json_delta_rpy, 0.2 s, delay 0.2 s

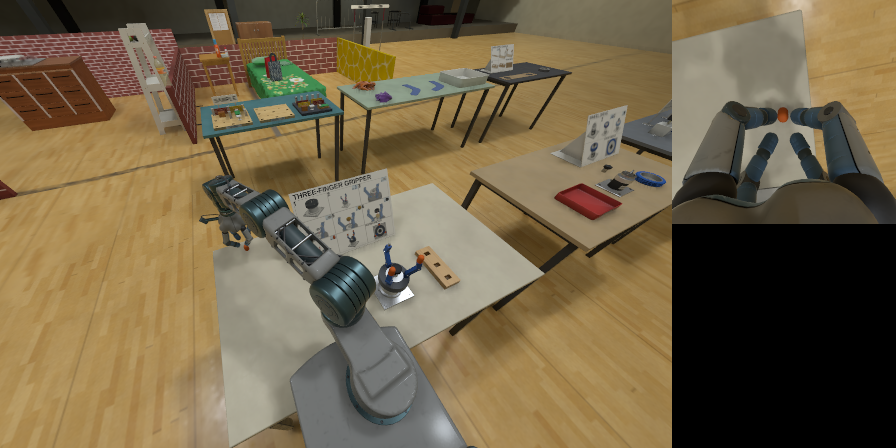R 709 250 65, 0 0 -100, 57 -82 0, 32, tips 0 -26 158, 25 0 157, 0 25 158, -25 0 158. Base. Head -24 47. Camera 13 131 781, 63 -28 -73, -40 -92 0

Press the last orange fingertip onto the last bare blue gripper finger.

{"arm": {"position": {"x": 0.2, "y": 0.3, "z": -15.5}}}
